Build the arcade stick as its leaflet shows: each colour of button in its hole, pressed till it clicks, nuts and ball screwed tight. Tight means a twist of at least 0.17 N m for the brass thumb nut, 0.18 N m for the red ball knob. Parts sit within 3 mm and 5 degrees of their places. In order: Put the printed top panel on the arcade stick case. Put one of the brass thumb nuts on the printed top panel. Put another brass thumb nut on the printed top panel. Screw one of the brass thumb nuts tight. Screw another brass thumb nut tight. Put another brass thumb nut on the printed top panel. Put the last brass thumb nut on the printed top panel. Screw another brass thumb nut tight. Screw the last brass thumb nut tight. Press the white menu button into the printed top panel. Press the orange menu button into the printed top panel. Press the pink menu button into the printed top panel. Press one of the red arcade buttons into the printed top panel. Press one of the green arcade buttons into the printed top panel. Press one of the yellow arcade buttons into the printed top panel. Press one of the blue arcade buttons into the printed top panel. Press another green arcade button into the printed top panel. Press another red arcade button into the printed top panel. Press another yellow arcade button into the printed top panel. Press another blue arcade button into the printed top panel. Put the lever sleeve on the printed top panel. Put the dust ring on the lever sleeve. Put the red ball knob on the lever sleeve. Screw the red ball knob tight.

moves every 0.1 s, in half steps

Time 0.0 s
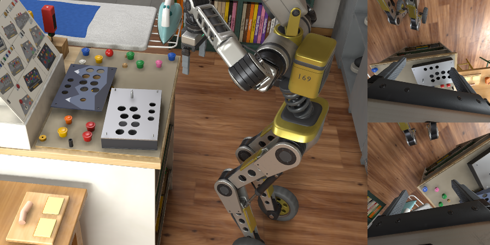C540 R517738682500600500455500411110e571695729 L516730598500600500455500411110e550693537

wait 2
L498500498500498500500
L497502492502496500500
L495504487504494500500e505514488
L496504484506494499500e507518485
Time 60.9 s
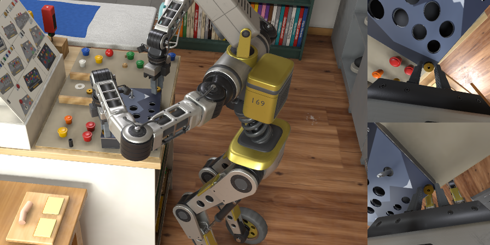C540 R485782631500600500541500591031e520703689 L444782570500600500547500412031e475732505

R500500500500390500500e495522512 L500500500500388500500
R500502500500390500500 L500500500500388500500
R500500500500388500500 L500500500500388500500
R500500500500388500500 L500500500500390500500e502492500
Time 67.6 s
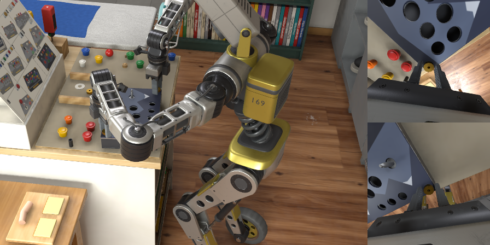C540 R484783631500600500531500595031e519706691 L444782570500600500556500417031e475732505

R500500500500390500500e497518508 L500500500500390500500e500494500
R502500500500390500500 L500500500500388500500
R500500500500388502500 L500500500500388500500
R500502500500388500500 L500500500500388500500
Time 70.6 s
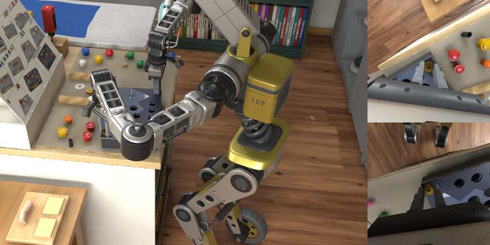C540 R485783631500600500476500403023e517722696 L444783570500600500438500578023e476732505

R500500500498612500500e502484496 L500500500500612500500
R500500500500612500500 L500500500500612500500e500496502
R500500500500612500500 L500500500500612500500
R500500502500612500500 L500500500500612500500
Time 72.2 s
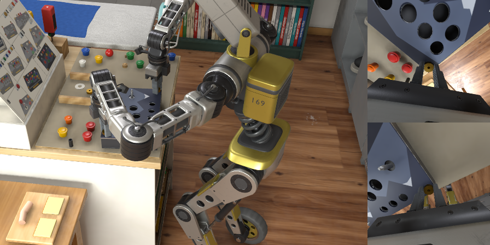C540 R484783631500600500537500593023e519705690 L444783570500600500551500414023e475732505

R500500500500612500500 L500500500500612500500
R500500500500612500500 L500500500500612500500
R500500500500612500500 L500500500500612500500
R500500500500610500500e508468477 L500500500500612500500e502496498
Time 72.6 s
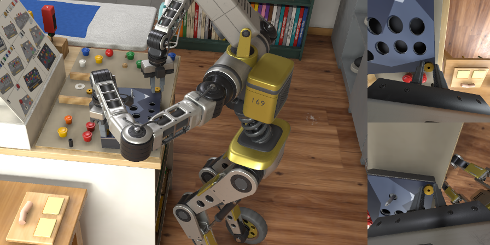C540 R485783631500600500597500524023e521700687 L444783570500600500460500409023e475732505

R500500500500604500500 L500500500500604500500
R500500500500566500500 L500500500500564500500
R500500500500522500508 L500500500500522500510
L500500500500504500508
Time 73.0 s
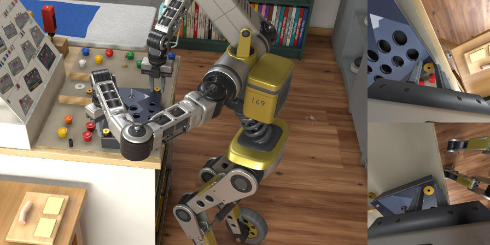C540 R485783631500600500599500484031e522695684 L444783570500600500428500431031e475732505

hold
hold
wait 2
R500500500500452500500 L500500500500452500500
R500500500500406500500 L500500500500404500500
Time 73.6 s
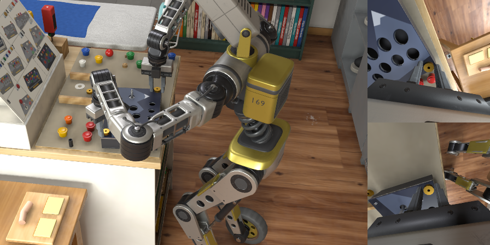C540 R485783631500600500600500499031e522696685 L444783570500600500438500422031e475732505

R500500500500390500500 L500500500500388500500
R500500500500388500500 L500500500500388500500
R500500500500386500500 L500500500500388500500e502494500
R500500500500386500500 L500500500500388500500
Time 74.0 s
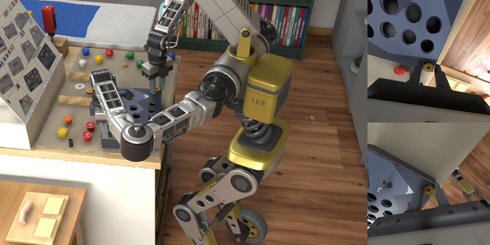C540 R485783631500600500567500574031e520703689 L444783570500600500518500402031e475732505

R500500500500388500500 L500500500500386500500
R500500500500388500500 L500500500500386500500
R498500500500386500500e495520508 L500500500500386500500
R500502500500386500500 L500500500500388500500
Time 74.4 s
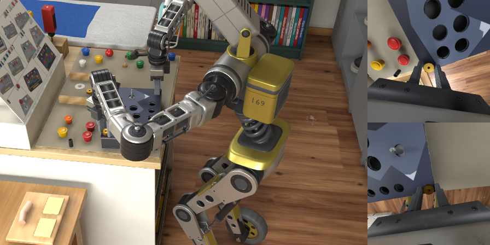C540 R484783631500600500487500599031e519709692 L444783570500600500586500449031e475732505

R500502500500388500500 L500500500500388500500
R500500500500388500500 L500500500500386500500e502494500
R500500502500386500500 L500500500500386500500
R500500500500386500500 L500500500500388500500
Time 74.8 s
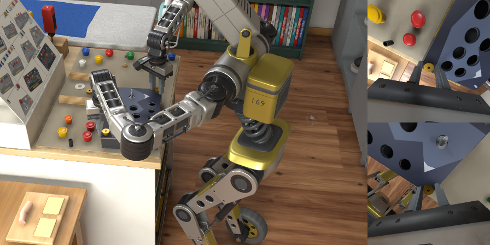C540 R484783631500600500423500564031e518714694 L444783570500600500598500522031e475731505

R500500500500388500500 L500500500500388500500
R500500500500388500500e498514504 L498500500500386500500
R500500500500386500500 L500500500500386500500
R500500500500386500500 L500500500500388500500
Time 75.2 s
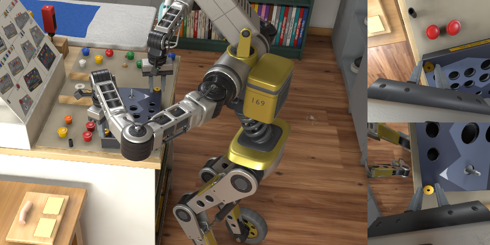C540 R484783632500600500401500484031e517718695 L444783570500600500547500588031e475732505

R500500500500388500500 L500500500500388500500
R500500500500388500500 L500500500500386500500
R500500500500386500500e498510502 L500500500500386500500e502494504
R500500500500394500500 L500500500500396500500
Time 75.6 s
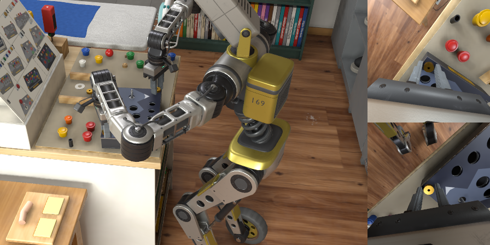C540 R484783632500600500447500415031e517721696 L444783570500600500465500594031e476732505

R500500500500434500500 L500500500500434500500
R500500500500478500484 L500500500500476498484
R500500500 L500500500
hold
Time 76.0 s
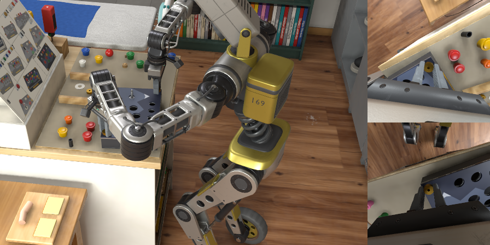C540 R484783631500600500485500401022e517722696 L444783570500600500431500572022e476731505

hold
R500500500500500500491
L500500500500500500491
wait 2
R500500500500542500500 L500500500500546500500
R500500500500582500500 L500500500500594500500
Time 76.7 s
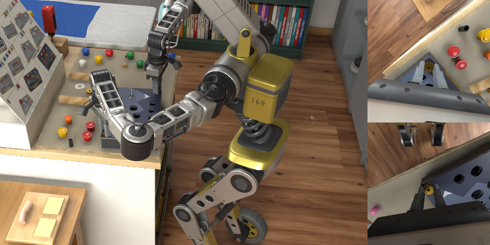C540 R484783631500600500464500407022e517722696 L444783570500600500450500587022e476731505

R500500500500596500500 L500500500500610502500
R500500500500598500500e502482496 L500500500500610502500
R500500500500598500500 L500500500500610500500
R500500500500598500500 L500500500500610500500e500494502
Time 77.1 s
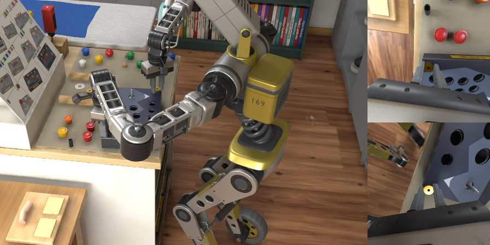C540 R484783632500600500415500447022e517719695 L444783570500600500521500598022e475732505

R500500500500598500500 L500500500500608500500
R500500500500598500500 L500500500500608500500
R500500500500598500500 L500500498500610500500
R500500500500598500500 L500500498500610500500
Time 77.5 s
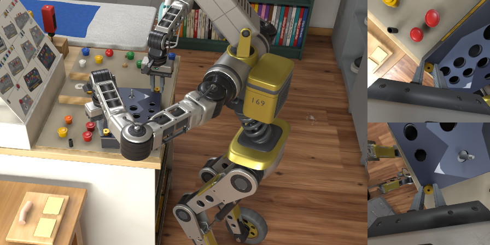C540 R485783632500600500402500519022e518716695 L444783570500600500586500551022e475732505

R500500500500598500500e503482494 L500500498500610500500
R500500500500600500500 L500500498500610500500
R500500500500600500500 L500500498500610500500
R498500500500598500500 L500500498500610500500e502494500
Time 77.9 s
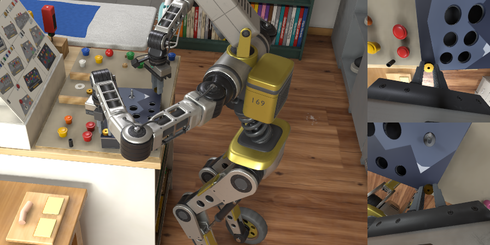C540 R485783631500600500448500586022e518712693 L444783570500600500592500461022e475732505

R498500500500598500500 L498500498500610500500
R498500500500592500500e505476490 L498500498500602500500
R498500500500556500500 L498500498500564500500
R498500500500520500500
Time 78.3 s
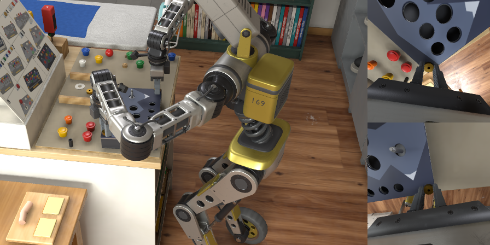C540 R485783631500600500499500600022e519708692 L444783570500600499554499416022e475732505

hold
hold
L498500500500532500500
L498500500502564500500
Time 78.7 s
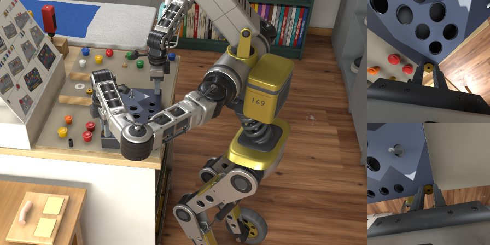C540 R485783631500600500500500600022e519708691 L444783570500600500540500408022e475732505

L498500500500576500500
L498500500500578500500
L498500500500578500500
R500500500500500500500 L500500500500494500500
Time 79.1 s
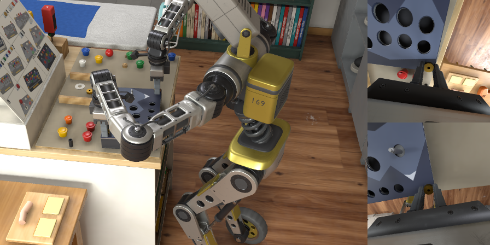C540 R485783631500600500500500600022e519708692 L444783570500600500491500400022e475732505

hold
hold
hold
hold
R500500500500528500500
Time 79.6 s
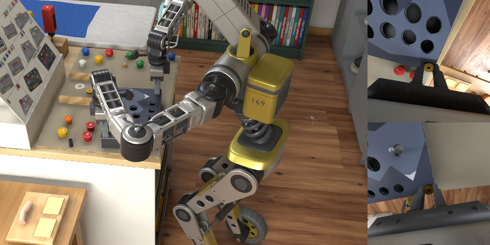C540 R485783631500600500502500600022e519708692 L444783570500600500507500400022e475732505

R500500500500558500500
R500500500500568500500
R500500500500566500500
R500500500500494500500 L500500500500500500500
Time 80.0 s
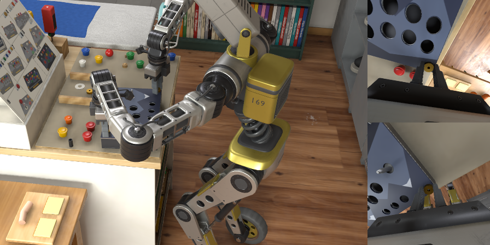C540 R485783631500600500543500590022e519705690 L444783570500600500507500400022e475732505

hold
hold
hold
hold
R500500500500532500500
